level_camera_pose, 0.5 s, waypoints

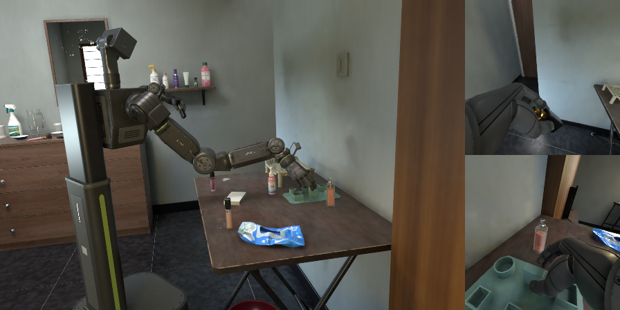R 281 439 1315, 52 85 10, 19 0 -98, 31, tips 13 17 105, 20 60 105, 5 60 105, -8 34 55, -18 33 50. L -302 179 2031, 42 79 -45, -74 0 -68, 14, tips 13 -24 105, 19 -50 106, 5 -51 106, -9 -36 47, -18 -35 43. Base. Camera 1252, -1 22 98, 100 6 0
R570610579552585510519500402031t500500500i500500500m500500500r500500500l500500500 L424545758542579455426500432014t500500500i500500500m500500500r500500500l500500500 B500500500

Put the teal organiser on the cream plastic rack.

R572613579552585511520500402015t500508500i500491500m500491500l499500500 L424545758542579455426500432000t503480493i498512496m500508497r500501500l501501501
